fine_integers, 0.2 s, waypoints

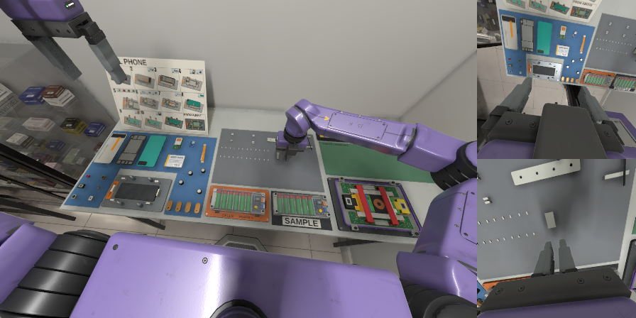R 474 -126 862, -1 0 -100, 3 -100 0, 15. L 406 346 1198, 0 0 -100, 0 -100 0, 94. Base. Head 7 58. Camera 118 8 1385, 53 7 -85, 12 -99 0
47366,-12632,86210,-31391,-465,121,1487,40598,34609,119848,-31410,6,-13,9400,0,0,0,1238,10111

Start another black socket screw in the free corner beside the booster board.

58680,-16374,85709,-28848,-12392,-2,1487,40620,34637,119843,-31414,0,-4,9400,56,1,3,1238,10108
